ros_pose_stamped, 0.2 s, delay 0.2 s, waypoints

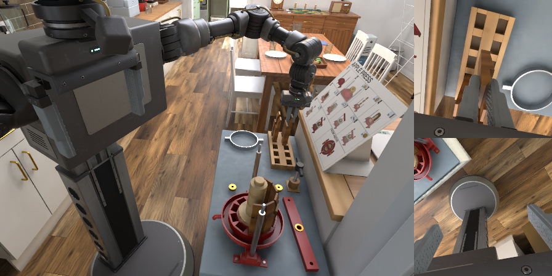R 341 -183 1316, 0 0 -100, 0 -100 0, 110. L 457 574 969, 1 1 -100, -91 -41 -1, 11. Base. Camera 607 -345 1502, -42 68 -60, 85 53 1
right_pose: {position: {x: 0.3407, y: -0.1826, z: 1.3161}, orientation: {x: -1.000, y: 0.000, z: -0.001, w: 0.001}}
right_gripper: {position: 0.1100}
left_pose: {position: {x: 0.4565, y: 0.5740, z: 0.9694}, orientation: {x: -0.841, y: 0.541, z: -0.002, w: 0.005}}
left_gripper: {position: 0.0109}
base: {forward: 0.0000, left: 0.0000, turn_left: 0.000}

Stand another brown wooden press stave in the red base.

right_pose: {position: {x: 0.3410, y: -0.1821, z: 1.3154}, orientation: {x: -1.000, y: 0.000, z: -0.001, w: 0.001}}
left_pose: {position: {x: 0.4230, y: 0.4583, z: 0.9794}, orientation: {x: -0.938, y: 0.346, z: -0.001, w: -0.001}}
left_gripper: {position: 0.0000}
